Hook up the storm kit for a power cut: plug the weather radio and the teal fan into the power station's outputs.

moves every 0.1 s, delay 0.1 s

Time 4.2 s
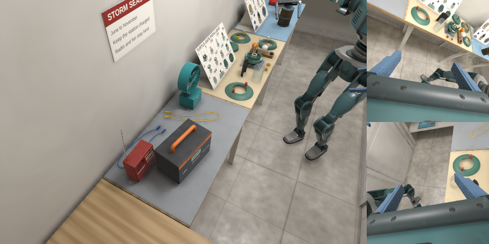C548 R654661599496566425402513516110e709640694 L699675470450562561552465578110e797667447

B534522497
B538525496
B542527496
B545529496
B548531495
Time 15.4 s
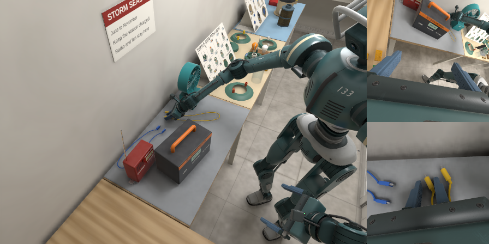C548 R475763495436574518527500596026e570680503 L567675324457562566560465572110e661666289

R500501500500500500474
hold
hold
hold
hold
hold
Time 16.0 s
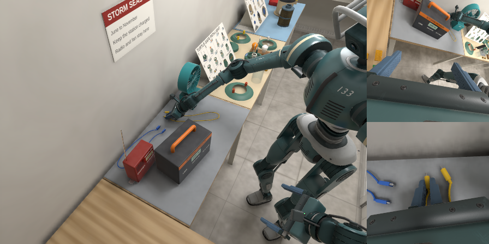C548 R475763495435574518527500596010e570680503 L567675325457562566560465572110e661667289

R502498499
R508488494498501500500
R517478488497502501500
R531478479495504501500e513488532
R543483472493506502500
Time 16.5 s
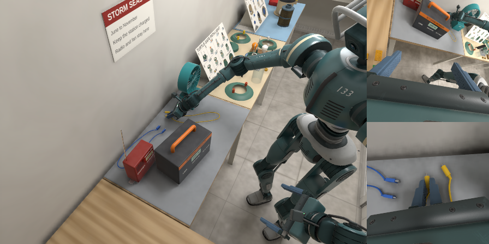C548 R479758492435574517529502596009e573678510 L567675325457562566560465572110e661667289

R550491470492506502500
R551498470492506502500
R552501468492507502500
R550501466492507503500
R549501463493507503500
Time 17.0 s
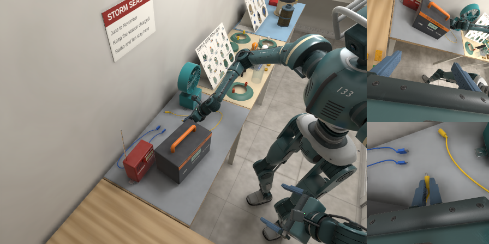C548 R505753476435574514539517590009e582678522 L567675325457562566560465572110e661667289

R547501461493506503500
R545500459494506503500
R544500458494506503500
R542499456494506503500
R539499453495506504500
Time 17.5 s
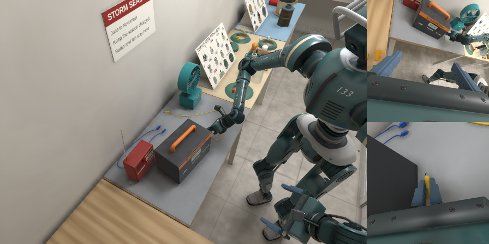C548 R531753455432573513548530582010e586688516 L567675325457562566560465572110e661667289

R536498452496506504500
R528497451496505504500e503525457
R506496449496505504500
R486496451496505504500
R481496464497504503500
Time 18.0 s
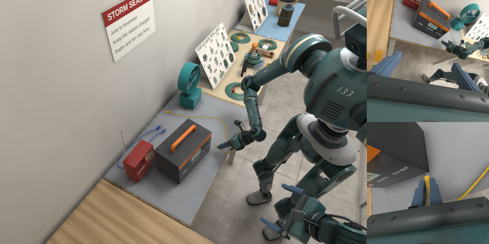C548 R546751428428568514554541573010e588703494 L567675325457562566560465572110e661667289

R485497477498502502500
R492498490
R498500498499500501500
hold
R500500500
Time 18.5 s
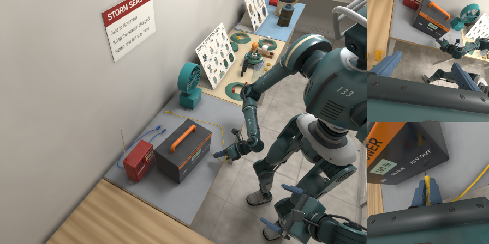C548 R540750416427566515556545570010e586704483 L567675325457562566560465572110e661667289

hold
R499501501
R496503504500499499500
R492504506500499498500
R490503507
R490502508
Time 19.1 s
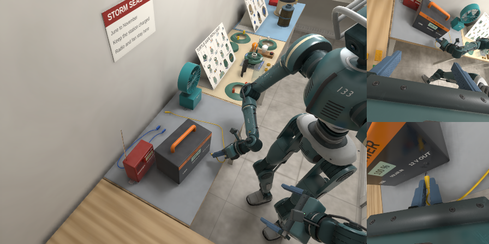C548 R537751418427567515556545570010e585703485 L567675325457562566560465572110e661667289

R491501507
R491500507
R491500507
R491500507501501501500
R489499509502502502500
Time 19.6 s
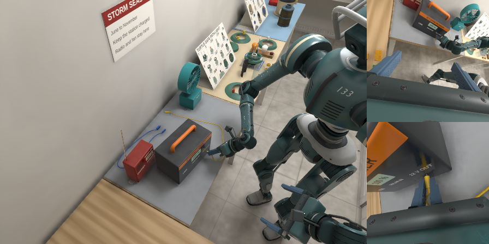C548 R533752422428567514556545570010e585702487 L567675325457562566560465572110e661667289

R488499511
R488499510
R490499509
R495500503501501502500
R498500501500500501500
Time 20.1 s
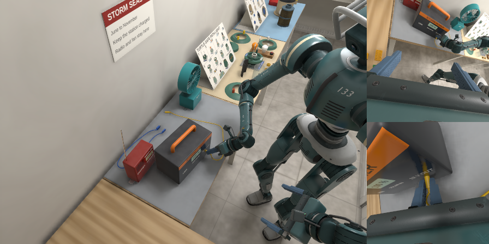C548 R532752423428568515556544570010e584702488 L567675324457562566560465572110e661667289

R498500501
R498500501
hold
hold
R500500500500500500500
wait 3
R500500500500500500516
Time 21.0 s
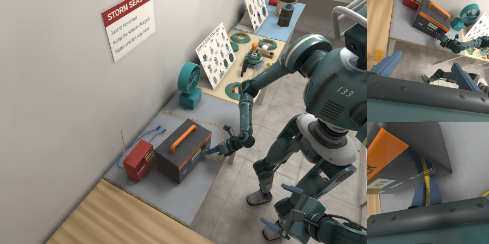C548 R532752423428568514556545570010e584702488 L567675325457562566560465572110e661667289

hold
hold
hold
R501499500
R503494501500500501500
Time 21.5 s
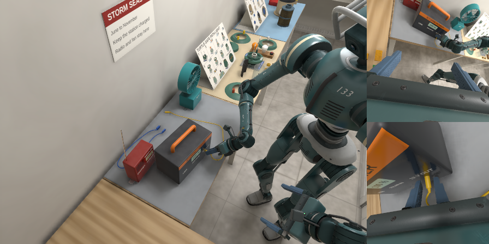C548 R532752423428568514556545570026e584702488 L567675325457562566560465572110e661667289

R507488502
R512482502
R517479503500500498500
R526485515501498493500
R531492530501495487500
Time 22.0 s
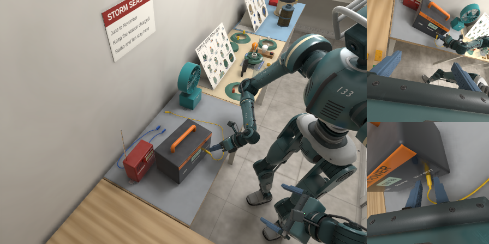C548 R537744424428568514556545570026e585701491 L567675325457562566560465572110e661667289

R517499544502493485500
R496503551503493486500
R479505553504493488500
R468506550505493490500
R461506548506494493500
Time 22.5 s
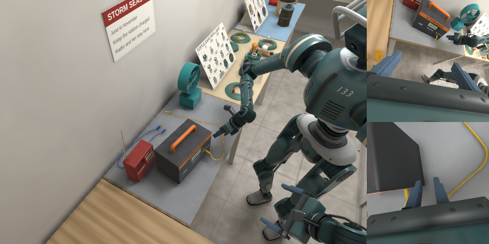C548 R541743447445583510555528578026e587690515 L567675325457562566560465572110e661667289

R458506545506494496500
R456508544507495498500
R455508543507495500500
R454508540507496501500
R451508538507496503500
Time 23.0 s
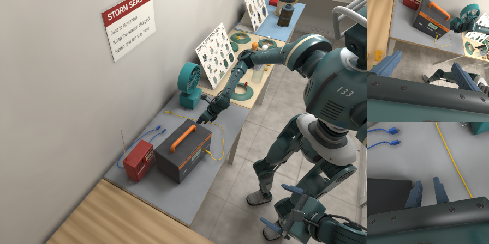C548 R518748472449585515548514587026e585678524 L567675325457562566560465572110e661667289

R449508535507496504500
R448508534508497504500
R447508533508498505500
R450508531508498505500
R465509526506498504500
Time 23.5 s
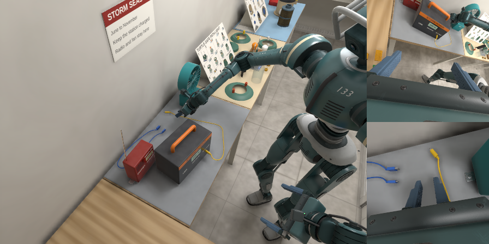C548 R489753492443579523542504591026e578679517 L567675325457562566560465572110e661667289

R481508520504499503500
R492505511
hold
hold
R501501499
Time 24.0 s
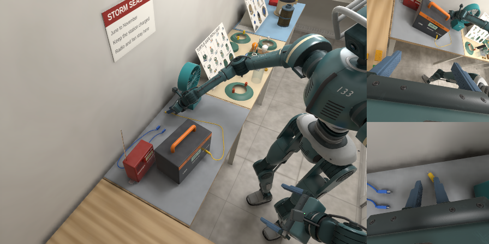C548 R478756501439575527540500592026e574680511 L567675325457562566560465572110e661667289

hold
hold
R497506506
R494512512
R493513509
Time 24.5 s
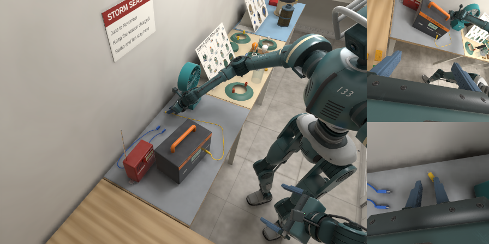C548 R478757502439575527540500592026e574681510 L567675325457562566560465572110e661667289

R495511504
R497509501
R498507501
R498505500
R498504500
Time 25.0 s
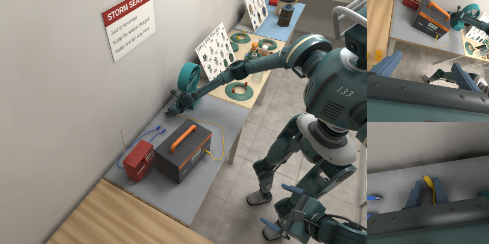C548 R476763505439575527540500592026e572683504 L567675325457562566560465572110e661667289

R499503500
R499503500
hold
hold
R499503500500500500474
hold
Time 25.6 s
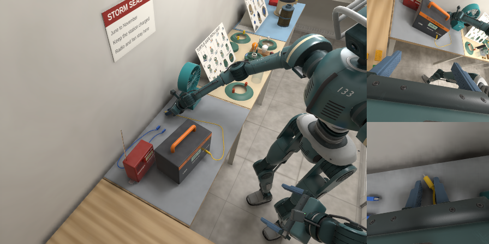C548 R475763505439574527540500591026e572683503 L567675324457562566560465572110e661667289

hold
hold
hold
hold
R501501500
R506492495501502500500
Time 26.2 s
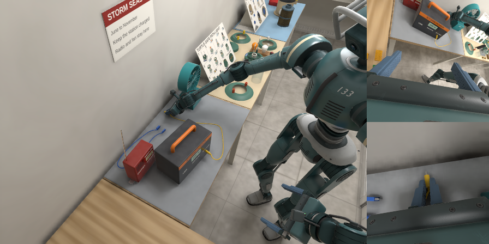C548 R475763505439574527540500592010e572683503 L567675324457562566560465572110e661667289

R514482490502504500500
R527476485503508500500
R541476484505511500500
R550481490505511500500
R555487497504509500500e517493526
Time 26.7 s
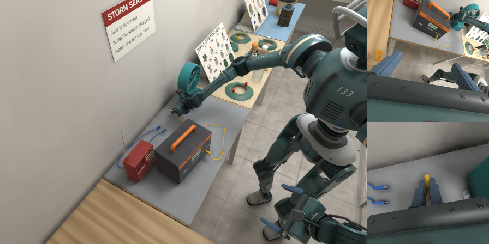C548 R487754498442573537550496587010e577681513 L567675325457562566560465572110e661667289

R558491502503507500500e519490527
R558494505501504500500
R556497508499501500500
R553499512498498500500
R544501525497495500500
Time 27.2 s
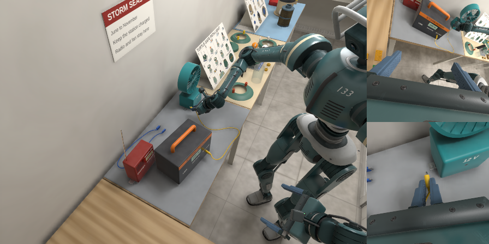C548 R517749499446571545558493581010e588676528 L567675325457562566560465572110e661667289

R534502537495493500500
R523503534495493500500
R515503524497494500500
R507501513
hold
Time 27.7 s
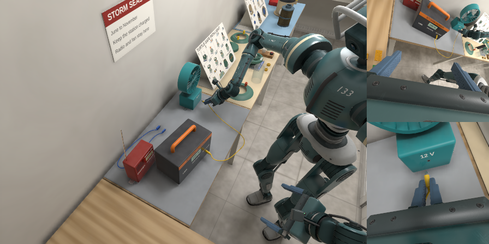C548 R534750514441574533549500587010e600659542 L567675325457562566560465572110e661667289

hold
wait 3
R499501500
hold
R499500501
hold
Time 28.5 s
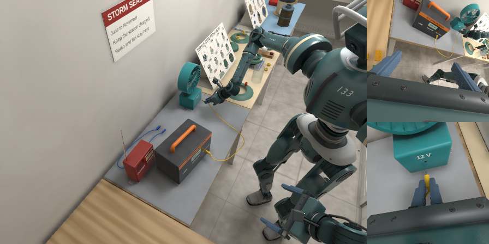C548 R535750515441574533549500587010e600658542 L567675325457562566560465572110e661667289

hold
R498503502498500498500
R495505505497499497500
R491504506
R489503506
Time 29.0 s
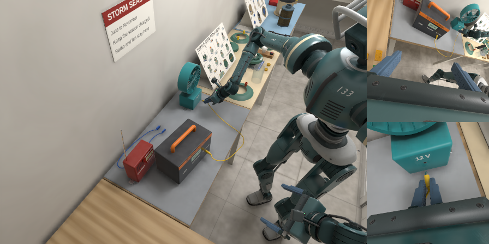C548 R533751517443576531548500588010e600658542 L567675325457562566560465572110e661667289

R489502505
R490500505
R491499505
R492499506501501501500
R490498507501501502500
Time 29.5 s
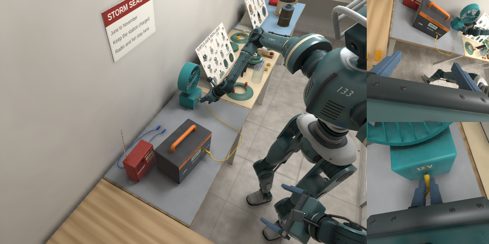C548 R528752520443576530548501588010e599659542 L567675325457562566560465572110e661667289

R487497509502500503500
R488497509
R491497506
R495498503501501501500
R498500501500500500500
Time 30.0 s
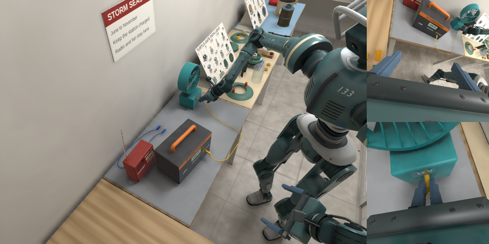C548 R526752521443576531548501588010e599659541 L567675324457562566560465572110e661667289

R499500500
hold
hold
R499500500500500501516
hold
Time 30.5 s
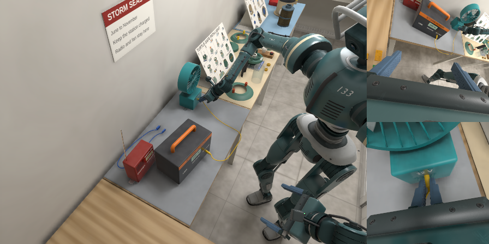C548 R526752521443576531548501588010e599659541 L567675325457562566560465572110e661667289

hold
hold
R501497499
R504491498
R506483497500500499500
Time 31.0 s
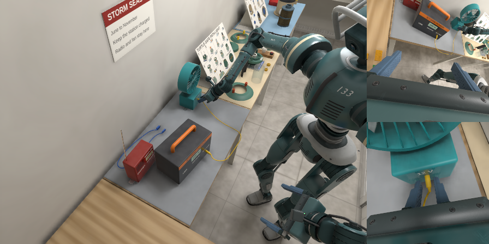C548 R526752521443576531548501588026e599659542 L567675325457562566560465572110e661667289

R509477496
R503473489500496499500
R493469477499488499500
R484468465499481498500
R480467457500476497500
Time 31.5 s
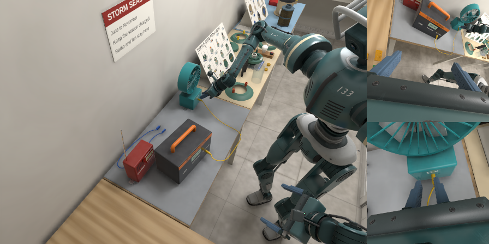C548 R527739515441577525540501591026e601650544 L567675325457562566560465572110e661667289

R479466453500474497500
R481465452500473497500
R484464451500472496500
R487464452501472496500
R490469460501475497500
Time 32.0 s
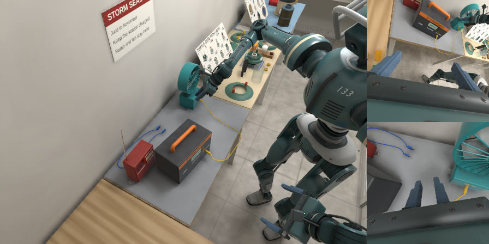C548 R517719489441580495493500600026e598649543 L567675325457562566560465572110e661667289

R494477471500481498500
R497487483500489499500
R499495493500495500500
hold
hold
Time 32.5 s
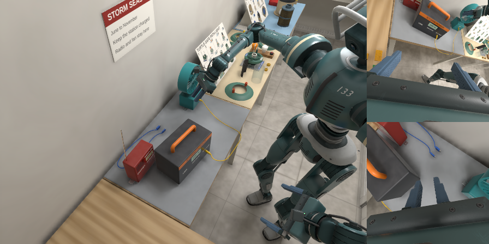C548 R514708475447582479464500593026e594651541 L567675325457562566560465572110e661667289

hold
hold
hold
B501501496
B501503490
B502506482
